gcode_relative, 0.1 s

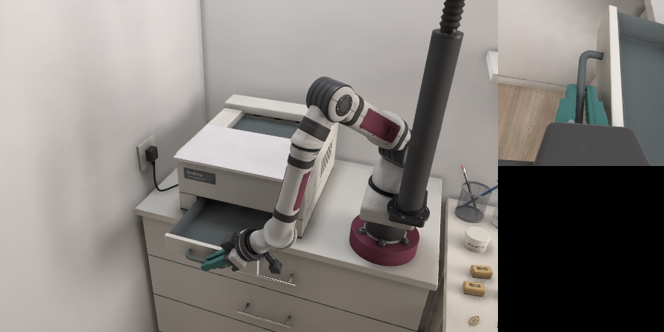R 372 268 38, 74 -11 -67, 1 -99 17, 10. Camera -5 981 779, 31 -80 -51, -93 -36 0

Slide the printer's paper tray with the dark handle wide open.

G91 G1 X0.3 Y23.2 Z-0.1 A1.4 B0.0 C0.0 S6.9
